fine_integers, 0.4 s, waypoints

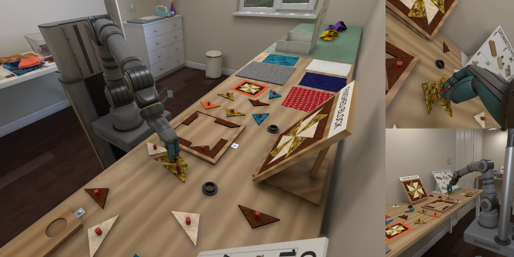R 486 -159 71, 0 0 -100, 93 -36 0, 5, tips 13 31 104, 18 50 105, 3 47 106. Base. Camera 782 -443 462, -48 64 -60, 82 57 -5
48621,-15897,7138,25914,17677,-9,519,1269,3058,10428,1773,5011,10520,296,4664,10569,0,0,0

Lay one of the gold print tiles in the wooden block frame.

47251,-5701,7117,20864,23493,-28,0,1349,3406,10351,1718,4849,10517,311,4521,10516,-2,5,0
